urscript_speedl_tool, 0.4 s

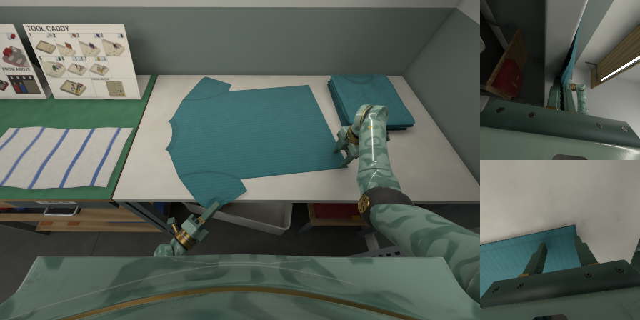R 382 621 398, 1 100 0, 13 0 -99, 53. L -82 641 214, 64 0 77, 0 -100 0, 3. Base. Head 0 58. Camera 1445, 0 85 53, 100 0 0

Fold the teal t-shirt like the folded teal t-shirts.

speedl(in_tool([0.001, 0.000, 0.011, 0.00, 0.00, 0.00]), a=5) # right
rq_move(132) # right
speedl(in_tool([0.000, 0.000, 0.000, 0.00, 0.00, 0.00]), a=5) # left
rq_move(253) # left
set_base([0.000, 0.000, 0.000])
set_head([0.00, 0.00])
